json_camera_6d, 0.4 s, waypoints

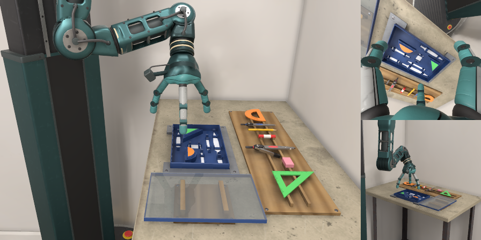R 2 -14 829, -2 91 41, -5 -41 91, 148, tips 0 -84 153, 73 42 153, -73 42 153. Base. Camera 427, 2 -91 -41
{"arm": {"position": [0.002, -0.014, 0.829], "rotation": [-0.998, 0.008, -0.056, -0.055, -0.411, 0.910], "gripper": 0.148, "thumb": [0.000, -0.084, 0.153], "index": [0.073, 0.042, 0.153], "middle": [-0.073, 0.042, 0.153]}, "base": [0.000, 0.000, 0.000]}

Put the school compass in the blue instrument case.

{"arm": {"position": [0.003, -0.015, 0.830], "rotation": [-0.998, 0.009, -0.056, -0.055, -0.410, 0.910], "gripper": 0.148, "thumb": [0.000, -0.084, 0.153], "index": [0.073, 0.042, 0.153], "middle": [-0.073, 0.042, 0.153]}, "base": [0.008, 0.000, -0.056]}
